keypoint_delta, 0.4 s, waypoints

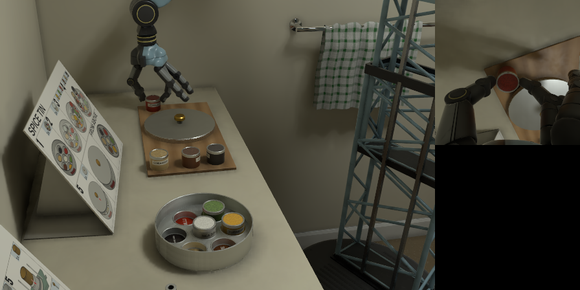R -203 652 1552, 5 100 -1, 98 -5 -18, 46, tips 0 -35 176, 30 120 160, 0 34 178, -30 119 162. Camera 711, 1 47 88, 100 -2 0

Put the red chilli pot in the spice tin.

R500460499515500498486502503t500503499i500494505m500496499r500500500
